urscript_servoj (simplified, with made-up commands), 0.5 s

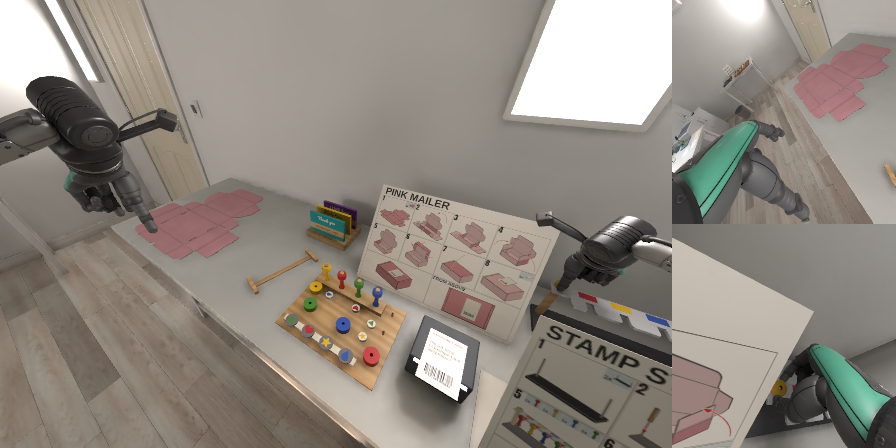R joints 81 68 -89 87 49 -68 80, 561 -468 131, 2 1 -100, 65 -76 0, 10, tips 13 30 124, 15 64 125, 7 44 63, -10 43 56, -22 42 51. L joints 112 85 -91 116 60 -106 88, 426 452 328, 1 0 -100, -42 -91 -1, 96, tips 15 12 123, 24 -106 124, 6 -107 125, -10 -40 66, -21 -39 59. Torso joints 299. Base. Head 9 31. Camera 120 13 571, 80 13 -58, 15 -99 -1
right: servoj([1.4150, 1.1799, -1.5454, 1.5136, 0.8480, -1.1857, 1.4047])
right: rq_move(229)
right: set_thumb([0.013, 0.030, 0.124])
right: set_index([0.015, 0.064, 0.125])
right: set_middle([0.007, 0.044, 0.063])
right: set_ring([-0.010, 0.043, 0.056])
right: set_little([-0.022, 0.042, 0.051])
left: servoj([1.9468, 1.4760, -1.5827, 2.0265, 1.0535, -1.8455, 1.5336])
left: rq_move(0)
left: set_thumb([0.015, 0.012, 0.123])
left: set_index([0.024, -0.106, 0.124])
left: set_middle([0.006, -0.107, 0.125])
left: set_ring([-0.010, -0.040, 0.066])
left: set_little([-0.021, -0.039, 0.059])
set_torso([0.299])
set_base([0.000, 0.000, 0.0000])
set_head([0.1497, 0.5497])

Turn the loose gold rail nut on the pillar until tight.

right: servoj([1.4160, 1.1754, -1.5437, 1.5059, 0.8529, -1.1911, 1.3995])
right: rq_move(214)
right: set_thumb([0.014, 0.027, 0.124])
right: set_index([0.015, 0.068, 0.125])
right: set_middle([0.007, 0.045, 0.063])
right: set_ring([-0.010, 0.044, 0.056])
left: set_thumb([0.016, 0.012, 0.123])
left: set_middle([0.005, -0.106, 0.125])
set_head([0.1485, 0.5496])
